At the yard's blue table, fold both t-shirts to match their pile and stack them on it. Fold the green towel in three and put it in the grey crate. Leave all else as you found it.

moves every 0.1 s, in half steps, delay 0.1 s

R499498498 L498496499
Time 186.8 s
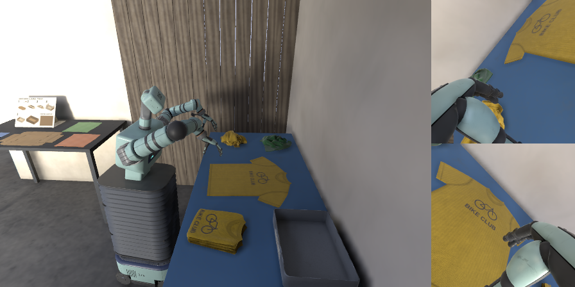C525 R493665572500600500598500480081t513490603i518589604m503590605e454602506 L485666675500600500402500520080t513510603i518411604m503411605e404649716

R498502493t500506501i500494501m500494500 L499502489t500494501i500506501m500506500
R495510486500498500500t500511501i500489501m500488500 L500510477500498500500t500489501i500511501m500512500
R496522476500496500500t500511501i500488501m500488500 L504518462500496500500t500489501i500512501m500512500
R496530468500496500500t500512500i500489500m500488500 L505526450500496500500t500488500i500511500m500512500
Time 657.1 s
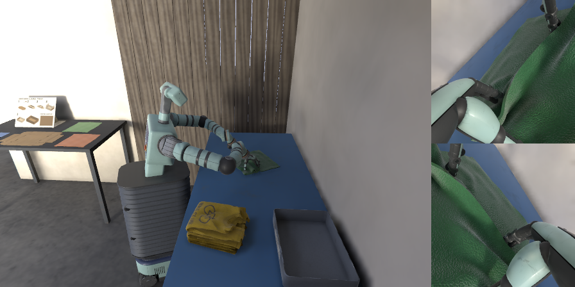C525 R555708603505600502590494543081t513493604i518588605m503590605e511656521 L541708642505600502403506477080t513509604i518412605m503410606e473660697

Lt501500500
Rt500502500
hold
Rt500501501
Lt502500500
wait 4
Rt499501500
Lt501499500
hold
hold
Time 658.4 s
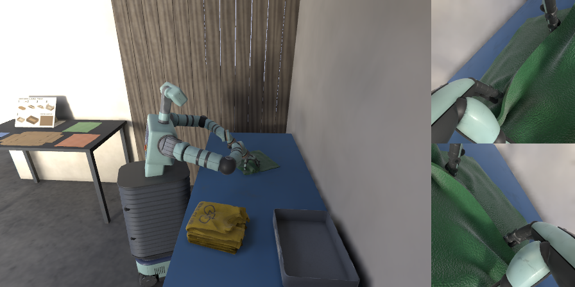C525 R555708603505600502590494543081t514494603i518588605m503590605e511656521 L541708642505600502403506477080t513510603i518412605m503410606e473660697

Lt500498501
hold
Lt501497501
hold
Rt499500500
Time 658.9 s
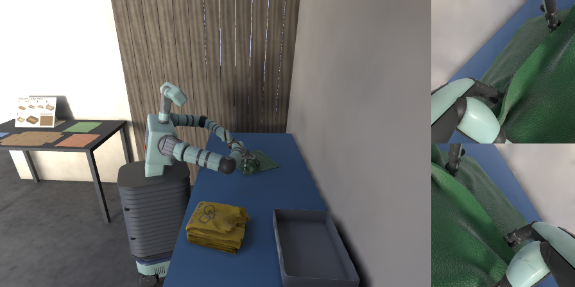C525 R555708603505600502590494543081t514494603i518588605m503590605e511656521 L541708642505600502403506477080t513510603i518412605m503410606e473660697

hold
hold
Lt500497500
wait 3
Rt499501500 Lt500497501
hold
Lt501496501
Rt499501500
Lt501497500
Lt501499500
Lt500499499
hold
hold
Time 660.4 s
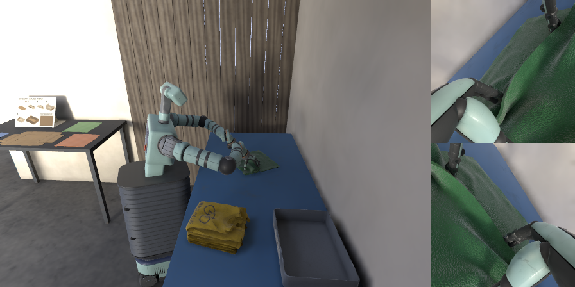C525 R555708603505600502590494543081t513494603i518588605m503590605e511656521 L541708642505600502403506477080t513507603i518412605m503410606e473660697

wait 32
Rt498501500
hold
hold
Rt499501500
hold
hold
hold
Rt500501500
hold
R498496499502500494500e500498500 L498496501502500494500
R496492499505500489500 L496492501503500488500
R492488498507500481500 L490488497507500481500
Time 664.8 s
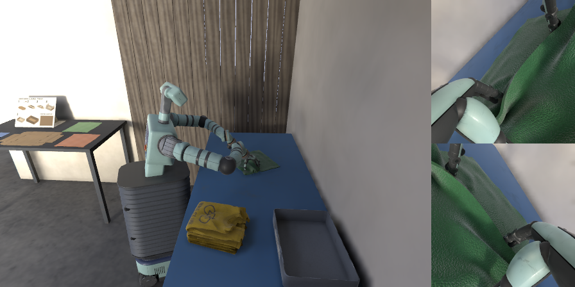C525 R555708603507600502590493543081t513494603i518588605m503590605e511655520 L541708642507600503403507477080t513507602i518412605m503410606e473660698

R486488496508500477500 L487488494508500477500
R481490495508500479500 L481490493508500479500
R477490494507500483500 L477490492507500483500
R475492493506500487500t501499500 L475492491504500486500
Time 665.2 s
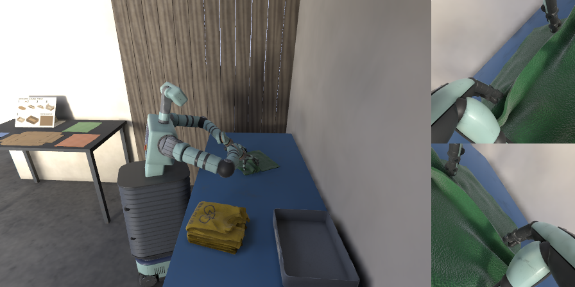C525 R553706602521597507588478542081t513495603i518588605m503590605e508658516 L539706642521597508405523477080t513506602i518412605m503410606e471662699

R473494493503500488500 L474496491503500490500
R475496491502500492500 L475498493504500495500
R477498492 L477498494
R477498492 L477498492501500498500t501501500
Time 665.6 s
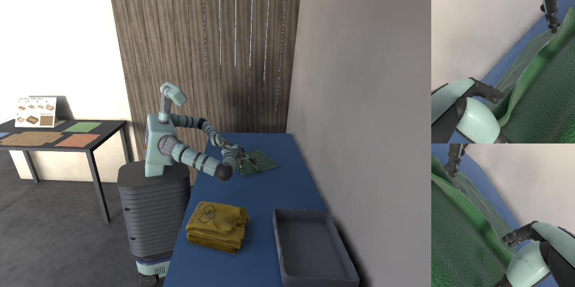C525 R548705601529595510586469541081t513495603i518588605m503590605e506660513 L534705640529595510407530478080t513505603i518412605m503410606e470665699

R475498493 L475498491e498502499
R479498494 L479498494
R485498496 L485498496
L490498497
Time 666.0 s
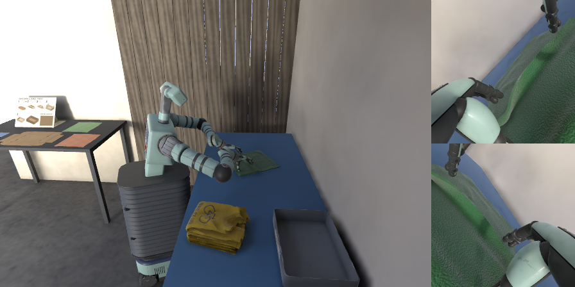C525 R544705599529595510586469541081t513495603i518588605m503590605e504661510 L530705638529595511408531478080t514505603i518412605m503410606e470665699

hold
R498498499
hold
hold
hold
hold
hold
hold
hold
hold
hold
hold
hold
hold
hold
hold
hold
hold
hold
Lt500501500
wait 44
L498494499t499494503i500505501m500506500
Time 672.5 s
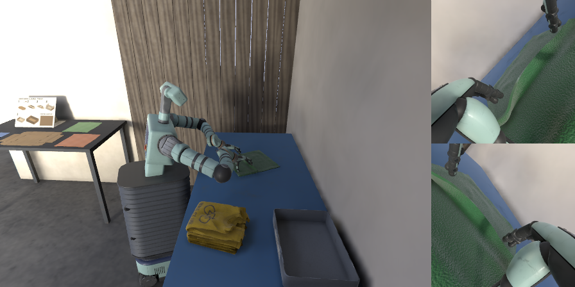C525 R543705599529595510586469541081t514495603i518588605m503590605e504661510 L529705638529595511407531478080t514505603i518412605m503410606e469666699

L498490499t499495502i500505501m500512500
L498488499i500504500
L499490502i500500499m500504500
L505494505500496500500i500498499m500502500
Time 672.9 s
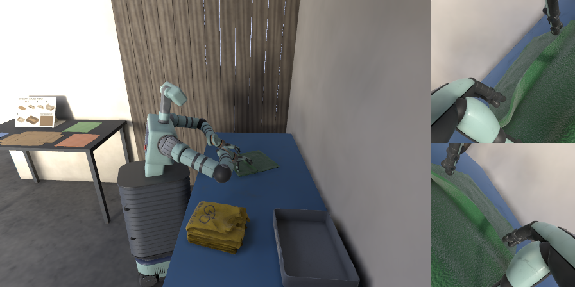C525 R543705599529595510586469541081t514495603i518588605m503590605e504661510 L529704638529595511407531478068t513500605i517420607m503420606e470665699

L512498508498492499500
L520502512498492499500
L523502515498492499500
L522500512500494500500t500496500i500495499m500501500
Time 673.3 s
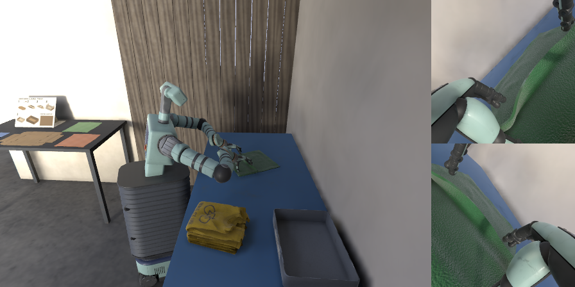C525 R543705599529595510586469541081t514495603i518588605m503590605e504661510 L533704640528595511409530473066t513500605i517421607m503421606e470666698

L520498510499498502500t500484500i500503500m500505499
L518498509t500500499i500497499m501500500
L518498509497500503500i500498499m500499500e506488500
L518498509t500509499i501498498e507486498
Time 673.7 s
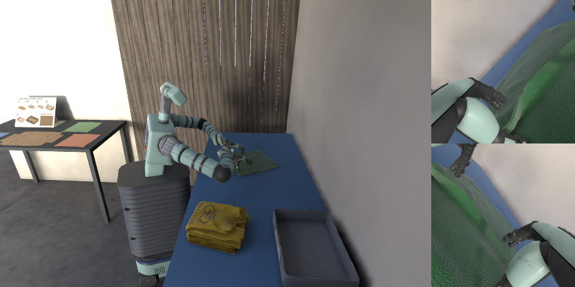C525 R543705599529595510586469541081t514495603i518588605m503590605e504661510 L538705642527596511409529471059t513493605i517420607m504423605e471665698

L516500509499500504500i500501499
L514498508499500504500i500502499
R498498501 L515498506496500505500i500502500
L514498508496500507500i500501500
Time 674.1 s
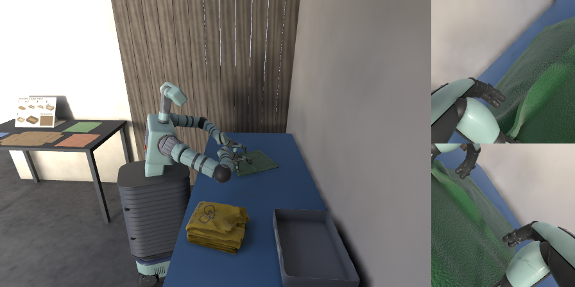C525 R543705599529595510586469541081t514495603i518588605m503590605e504661510 L542705644523597510408525471067t513500604i517421605m503422605e472663698

L514500508496500507500
L514500508498500508500
L513500506498500508500
L509498505496500505500
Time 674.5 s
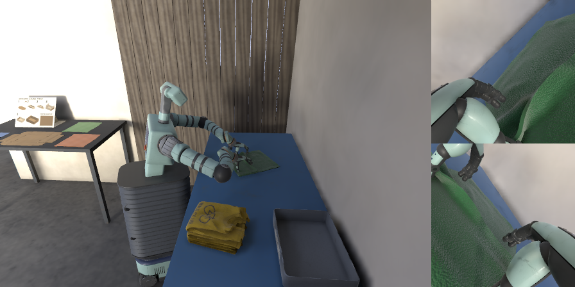C525 R543705599529595510586469541081t513495603i518588605m503590605e504661510 L545706645518598508407520470066t513501604i518421605m503422605e472661697

L505498504497500503500t500499501
hold
Rt501499500
hold
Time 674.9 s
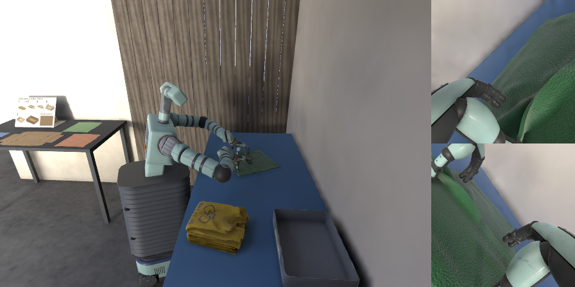C525 R543705599529595510586469541081t513495603i518588605m503590605e504661510 L546706646515599506406516470066t513500605i518421605m503422605e473661696

hold
hold
Lt499499500
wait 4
Lt500499499
hold
hold
Rt501499500
hold
hold
hold
Lt500500501
hold
hold
hold
Rt502499499
hold
hold
Lt501501500
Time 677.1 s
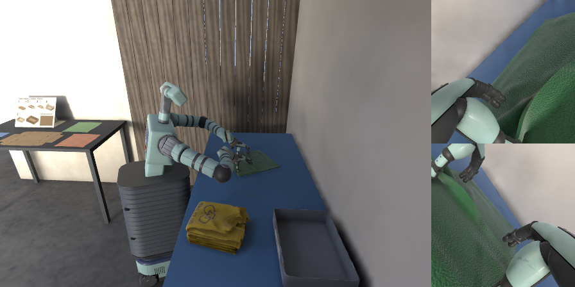C525 R543705599529595510586469541081t514495603i518588605m503590605e504661510 L546706646515599506406516470065t512500605i518421605m503422605e473661696

hold
R498496501 L499496502t501505500i500496500m500496500
R498490501 L503496503499500502500t500511498i500492500m500490500
R498486499 L507498504499500504500t500513497i500491499m500489500
R500486500500500500500t499499501 L509498505499500504500t500512497i500494499
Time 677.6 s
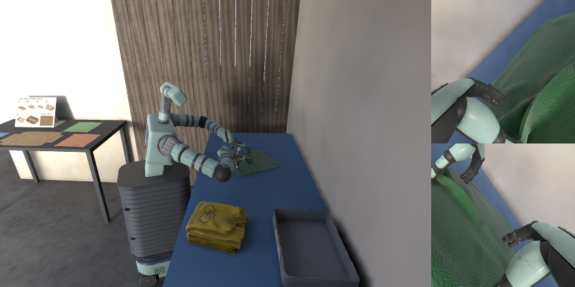C525 R543705599529595510586469541081t515495602i518588605m503590605e504660510 L547706646514599506406515470074t513504605i518417605m503418606e473660696

R503488503499500504500t498497501 L508498502498500506500t500505499
R515492506498500508500t498496501e511480511 L503498503t500499501
R529494508497498510500e514480518 L501498502498500501500
R541496511495498509500t499498500 L499498502497500503500
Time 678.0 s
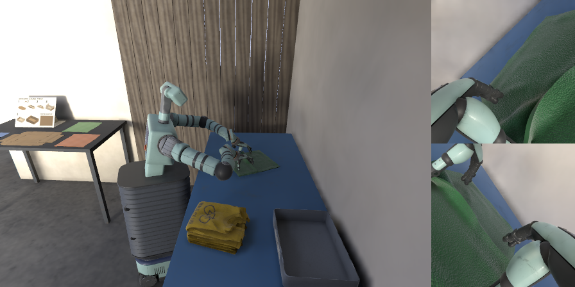C525 R546703599525596509587473542081t514491603i518588605m503590605e506658511 L549706646510599505405511470080t513513602i518411604m503410605e474660695

R546498515495500509500 L499500502
R541498515497500512500 L499498502499500502500
R538498514497500512500 L498498501499500504500
R536502514495500511500 L498498501
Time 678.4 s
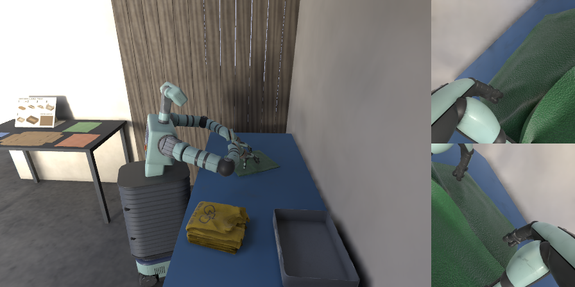C525 R554703602518598507588481543081t513489603i518588605m503590605e509655516 L549707647508600503405509470080t513511603i518411604m503410605e474660695

R531504515495500511500 L498498499499500504500
R526506511495500511500 L498500499
R518508509495500509500 L498500501497500503500
R509508506498500508500 L498498501497500503500
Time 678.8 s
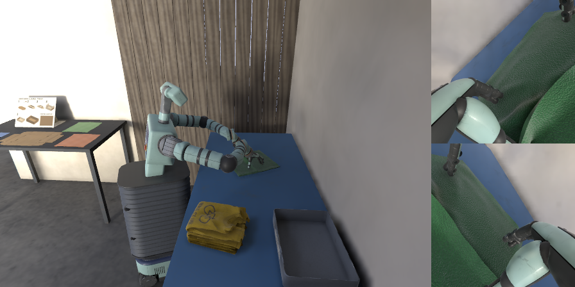C525 R562705605507600503590492544081t513489603i518588605m503590605e512654523 L549708646505600503405506470080t513511603i518411604m503410605e474660694

R503508503498500506500 L498498501499500504500
R500506500499500504500 L498498499
R498504499497500503500 L498498499
hold
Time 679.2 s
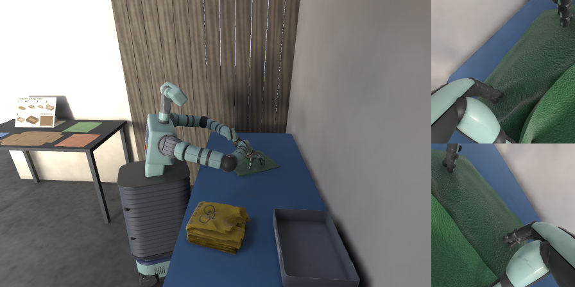C525 R563707605503600502590496544081t513489603i518588605m503590605e512655525 L549708647503600502405503469080t513511603i518411604m503410605e475660694

R498498499500500500500
R498496499
hold
L498498499499500502500
R498500501499500502500 L498500501497500503500
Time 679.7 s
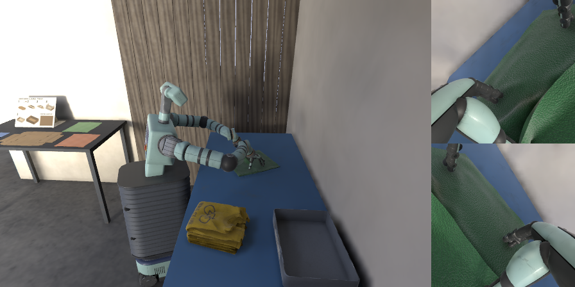C525 R563708605502600501590497544081t513489603i518588605m503590605e512655526 L549708647503600502405503470080t513511603i518411604m503410605e474660694

R498504501499500504500 L498502501497500503500
R498504499497500503500 L498504499499500504500t499499500
R498502499497500503500 L498502499499500504500
L498500501
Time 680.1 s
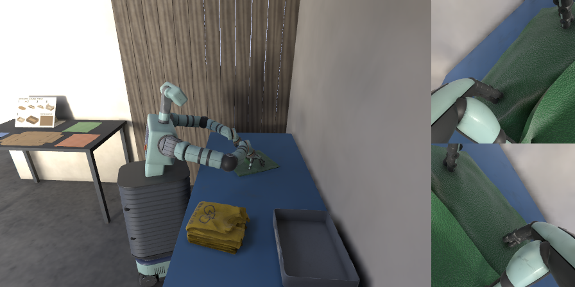C525 R563709605500600500590500544081t513489603i518588605m503590605e513655526 L549709647500600500405500469080t513511603i518411604m503410605e475660694

hold
Lt500499500
Rm500499500 Lm500501500
hold
Rt500503501i500497501m500496500 Lt500491503i500503501m500503500
Rt500505501i500495500m500494500 Lt500489502i500505501m500505500
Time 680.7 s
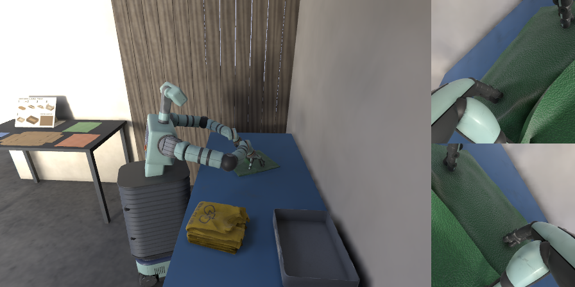C525 R563709605499600499590501544081t513489603i518588605m503590605e513655527 L549709647499600500405499470080t513511603i518411604m503410605e475660694

Lm500505500
R498500499499500502500i500497500m500494500 Lt500493500i500505500m500505500
Rt500508501i500500499m500494500 L500500500499500502500t500495500i500505500m500505500
R499500502i500501499m500494501 Lt500494500i500505500m500506500
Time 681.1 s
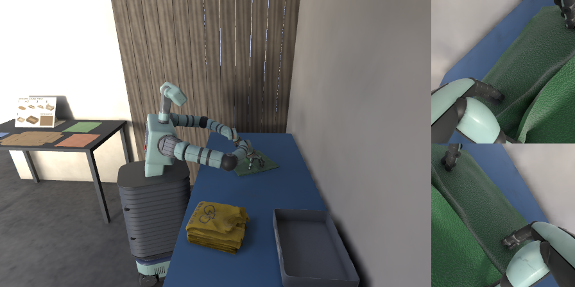C525 R563709605498600499590502544077t513492604i517581607m503584605e513654527 L549709647498600500405498470074t513503604i518417605m503415605e475660694

R499500502499500502500t500507500i500506498m500494500 Lt500493500i500505500m500506500
Rt500506500m500494500 Lt500493500i500505500m500506500
R498500499t500506500 L498500501499498502500t500493500i500505500m500506500
Rt500507500m500495500 Lt500493500i500506500m500505500
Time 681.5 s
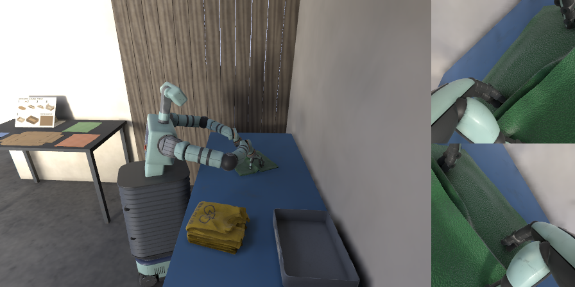C525 R563709605498600499590503544068t513499604i517582606m504578605e513654528 L549709646497600499405497469063t512498604i518423605m503421605e475660693

R498500499499500502500t500507500m500495500 Lt500493500i500506500m500505500
Rt500507500m500495500 Lt500493500i500506500m500505500
Rt500507500m500495500 Li500506500m500505500
Rt500506500m500495500 Lt501494500i500506500m500505500
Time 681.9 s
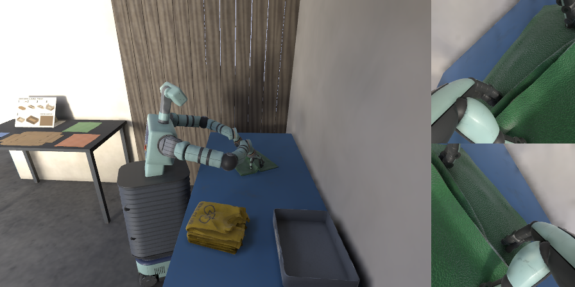C525 R563709605497600499590503544062t513504604i517582606m504576605e513654527 L549709647497600499405497469053t512493604i518428605m503426605e475660693

Rt500506500m500495500 Lt501494500i500505500m500505500
Rt500505500 Li500505500m500505500
Rt500505500m500495500 L499500502499500502500i500505500m500505500
Rm500495500 Lt500496500i500505500
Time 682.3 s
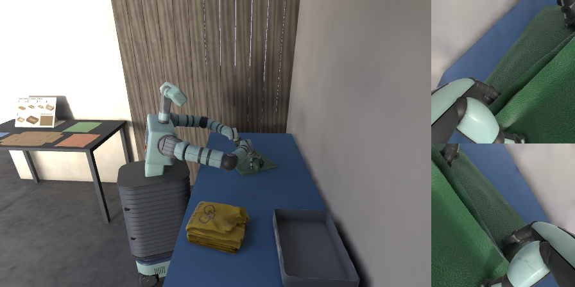C525 R563709605497600499590503544055t513510604i517583606m504573605e513654527 L549709647497600499405496469043t513488604i518433605m504432605e475660693

R499500502499500502500t500504500m500495500 Li500505500m500504500
Rm500495500 Lt500496500i500505500m500504500
Rt500504500 Lt500496500i500505500m500504500
Rm499495500 L498500501498500501500t500496500i500505500m500504500
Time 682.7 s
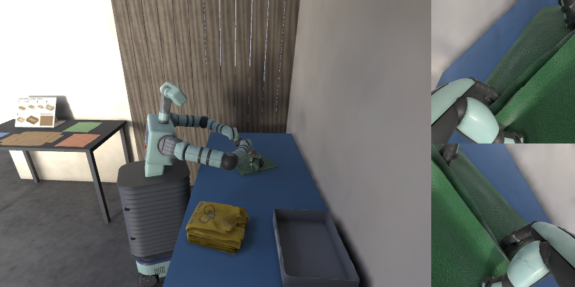C525 R563709605496600499590504544051t513512604i517583606m504569605e513654528 L549709647496600499405496469036t513486604i518438605m504437605e475659693

R498500501499500502500m499495500 Lt500496500i500505500m500504500
Rt500503500m500495500 Lt500496500i500505500m500504501
Rm500495500 Lt500496500i500505500m500504501
R500500500499500502500t500503500m500495500 L498500501499500502500t500496500i500506500m500504500
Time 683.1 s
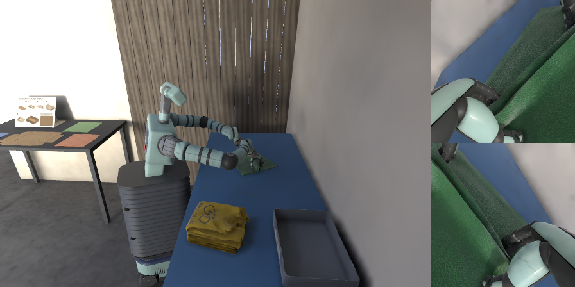C525 R563709605495600498590505544047t512514604i517583606m503565605e513654528 L549709647495600498405495469029t512483604i518443605m504441605e475659693

Rm500495500 Lt500495500i500506500m500505500
R498502499498500501500t500503500m500494500 Li499506500m500505500
R498502499 Lt500495500i499507499m500505500
Rt500503500m500494499 L500500500499500502500t500495500i500507499m500505500
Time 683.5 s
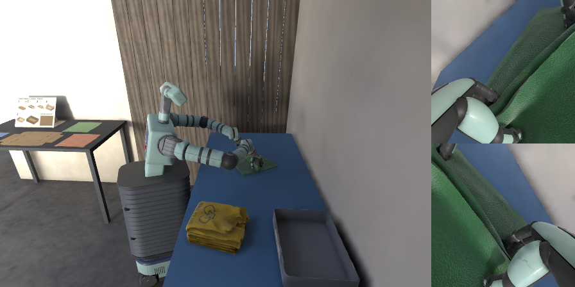C525 R563709605495600498590506544044t513516604i517583606m503563606e513654528 L549709647494600498405494469021t512481605i518448606m504447605e475659693

R498502499499502502500m500499499 Lt500494500i500507499m500505500
Rt500503500 L498500501t500494500i500506500m500505500
R498502499499500502500 Lt501494500i500505500m500505500
Rt500503500 Lt501493499i500506499m500505500
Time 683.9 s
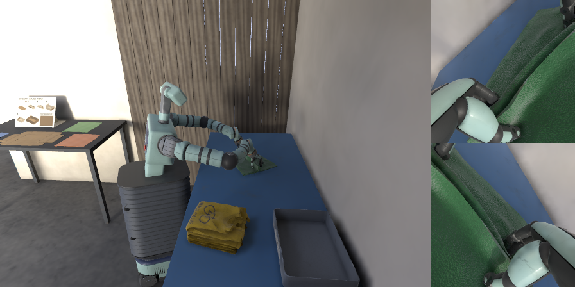C525 R563709605494600498590506543042t512518604i517583606m503563605e513654528 L549709646493600497405493469011t512477605i518454606m504452605e475659693

Rt500503500m500499500 Lt500492499i500507498m500505500
Lt500496499m500506499
Rt500503500 Lm500506499
Rt500503500 Li499505498m500507499
Lt501488497m500503498
Rt500503500 Lt503474491i498514494m500507495
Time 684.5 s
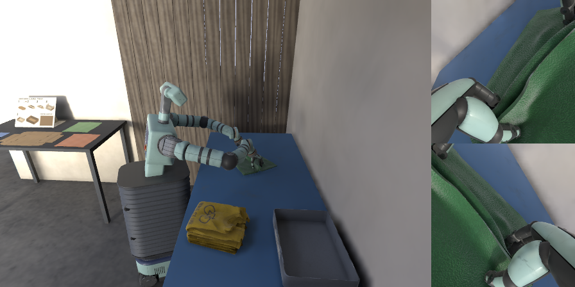C525 R563709605494600498590506544039t512521605i517583606m503563606e513654528 L549709646493600497405493469007t512477605i518458605m504458607e475659693

Rt500503500 Lt505462482i497521488m501511492
Rt500504500 Lt506461479i497524486m501513492
hold
Rt500503500
Rt500503500 Lm502514492
